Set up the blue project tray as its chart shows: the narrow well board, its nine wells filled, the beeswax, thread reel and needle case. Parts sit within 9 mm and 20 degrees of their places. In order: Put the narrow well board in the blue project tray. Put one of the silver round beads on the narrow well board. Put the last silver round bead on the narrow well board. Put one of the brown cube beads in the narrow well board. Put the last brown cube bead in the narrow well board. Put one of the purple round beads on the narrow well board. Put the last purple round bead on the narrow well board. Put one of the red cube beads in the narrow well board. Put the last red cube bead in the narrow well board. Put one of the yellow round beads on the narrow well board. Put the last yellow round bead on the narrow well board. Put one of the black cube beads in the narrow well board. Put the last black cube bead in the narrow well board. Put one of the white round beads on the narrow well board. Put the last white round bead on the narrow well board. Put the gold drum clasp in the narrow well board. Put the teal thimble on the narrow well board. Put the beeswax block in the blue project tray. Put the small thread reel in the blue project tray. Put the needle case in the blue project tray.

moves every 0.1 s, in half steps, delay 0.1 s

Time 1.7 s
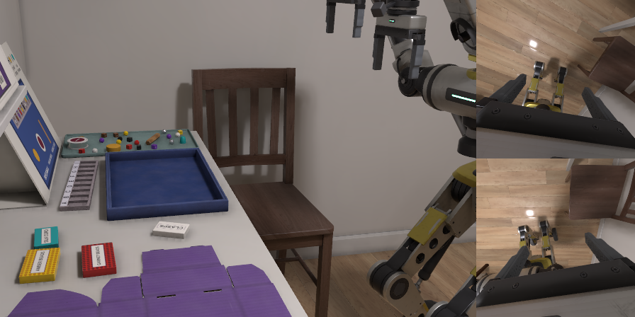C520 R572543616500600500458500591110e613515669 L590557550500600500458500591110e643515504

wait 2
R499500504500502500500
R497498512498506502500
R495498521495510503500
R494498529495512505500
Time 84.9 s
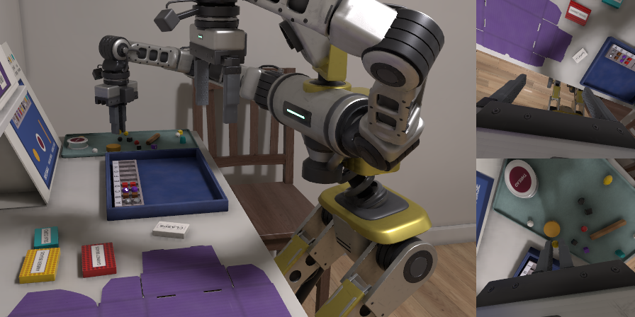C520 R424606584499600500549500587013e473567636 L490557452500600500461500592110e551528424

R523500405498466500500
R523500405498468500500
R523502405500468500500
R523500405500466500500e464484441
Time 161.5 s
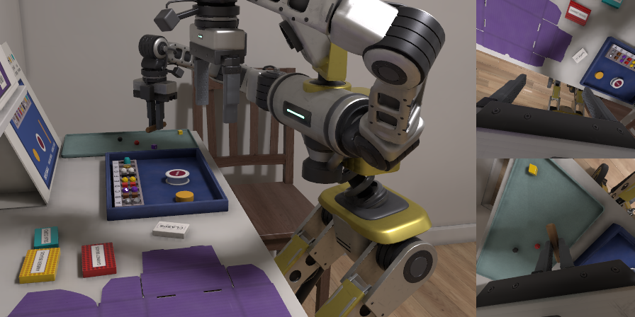C520 R447606597500600500586500448013e491573649 L490557452500600500462500592110e552527425

R524500436500538500500
R524500436498540500500
R524500436498540500500
R525500434500538500500e458486468
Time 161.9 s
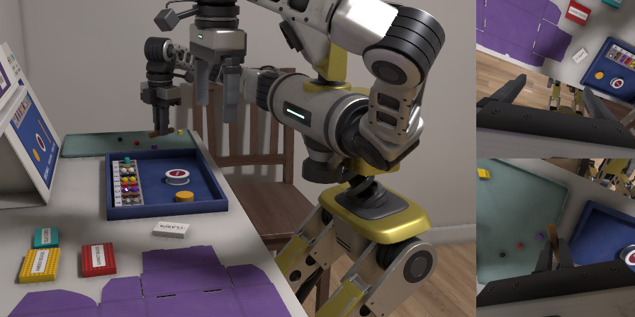C520 R452606584500600500568500426013e484573644 L490557452500600500462500592110e552527425

R523502433500538500500
R522502435500538500500
R524508438498538500500
R520522447498536500500
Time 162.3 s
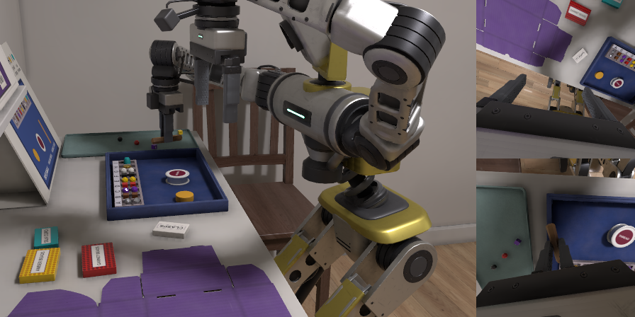C520 R457606569500600500545500411013e474570637 L490557452500600500462500592110e552527425

R515536458500532500500
R509538477500522500500
R504530493
R500518500500504500500
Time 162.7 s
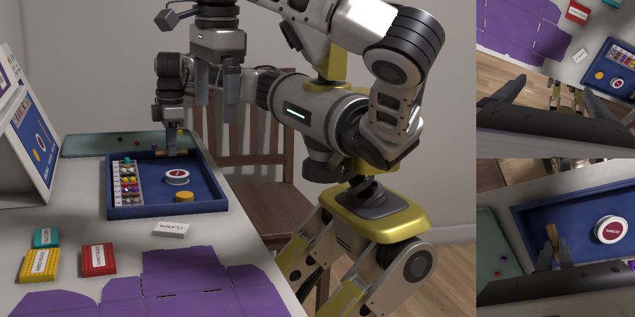C520 R460612560500600500524500403013e468571631 L490557452500600500462500592110e552527425

R500508500
hold
hold
hold
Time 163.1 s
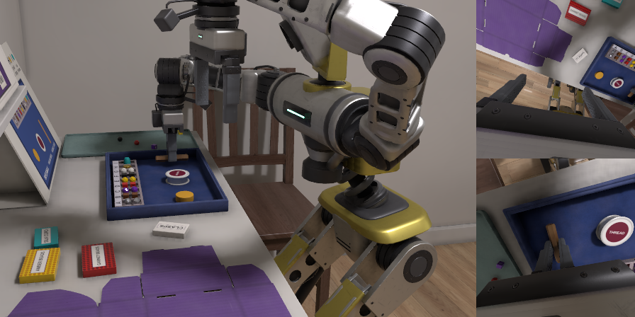C520 R461615560500600500522500402014e468572631 L490557452500600500462500592110e552527424

R500508500
R500516502
R500516502
R500510500498500500512
hold
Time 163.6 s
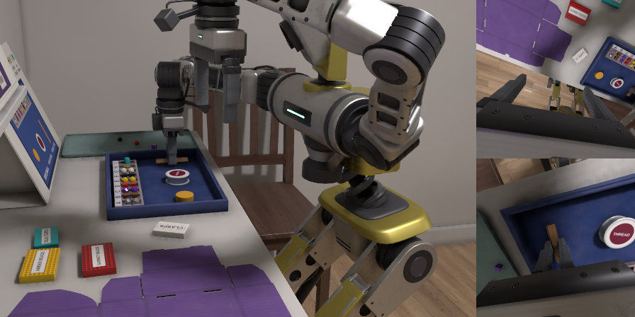C520 R460617561500600500522500402014e468573631 L490557452500600500462500592110e552527424

R498502500
hold
hold
hold
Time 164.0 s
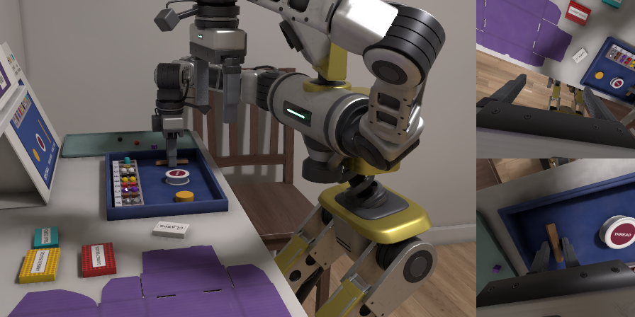C520 R460618561500600500522499402026e469573632 L490557452500600500462500592110e552527424

R502480500
R502456500
R500430498
R498416498500500500540
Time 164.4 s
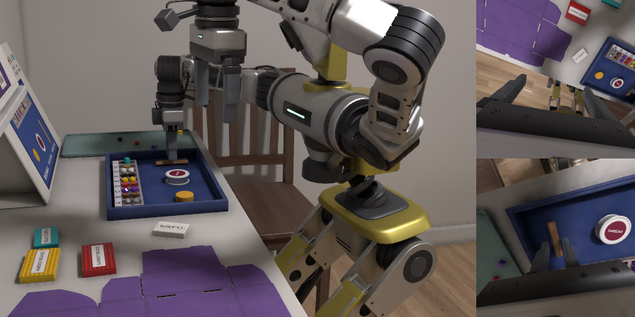C520 R461612561500600500522499402026e468572632 L490557452500600500462500592110e552527424

R497410497500500500540e490464481
R497412495502500500537e488460479
R497412493e491452477
R496412491e496444479
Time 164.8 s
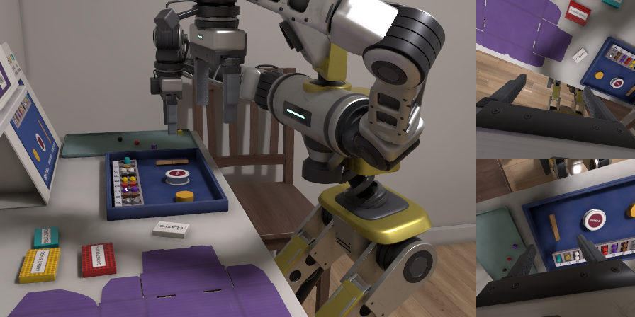C520 R460593560500600500522500402080e466564628 L490557452500600500461500592110e552527425

R494418490e504438482
R494426490e508442483
R497446493e509456488
R499466496e508472493
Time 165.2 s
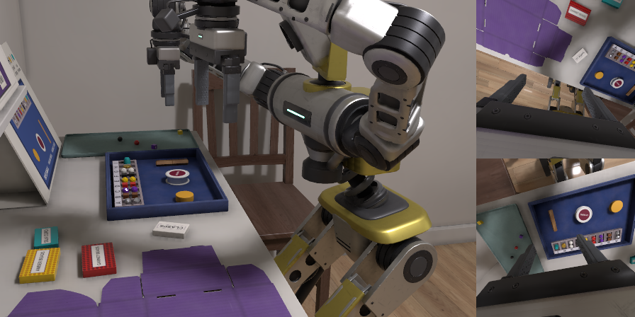C520 R459576558500600500522500402080e467552623 L490557452500600500461500592110e552527425

R498482500e505484497
R498492500e505490503
hold
hold
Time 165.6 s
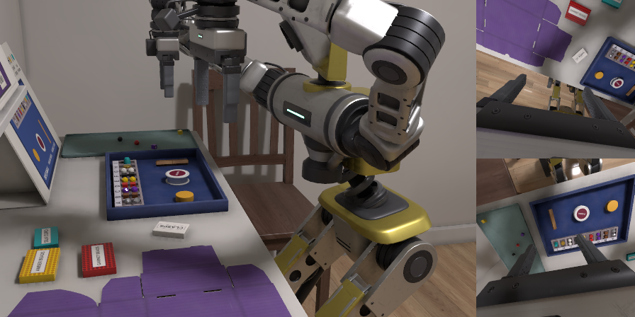C520 R459572558500600500522500402080e468547623 L490557452500600500462500592110e552527425

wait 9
R500498500
hold
hold
hold
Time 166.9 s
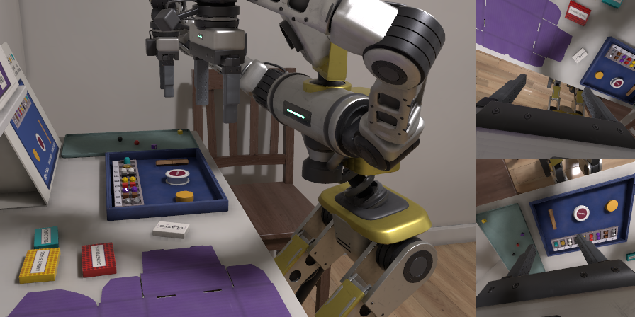C520 R459572558500600500522500402080e468547622 L490557452500600500461500592110e552527425

done
